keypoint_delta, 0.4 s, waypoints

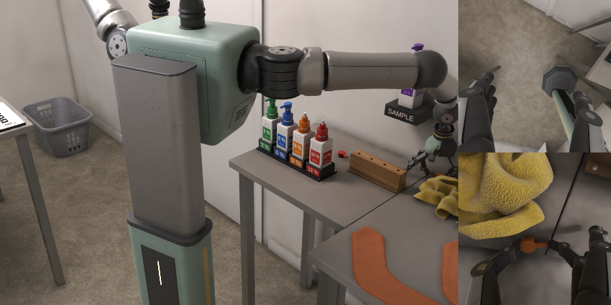R 651 846 1354, 9 99 13, -82 0 57, 44, tips 0 -32 145, 23 91 138, 0 29 146, -23 91 138. L -259 562 1757, 0 100 0, 85 0 -53, 126, tips 0 76 145, 23 -74 147, 0 -74 147, -23 -74 147. Base. Camera 1720, -2 48 88, 100 3 0

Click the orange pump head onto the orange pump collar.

R495469492487500508512500491t500513497i500491505m500482495r500489506 L500500500500500500500500500 B500500500
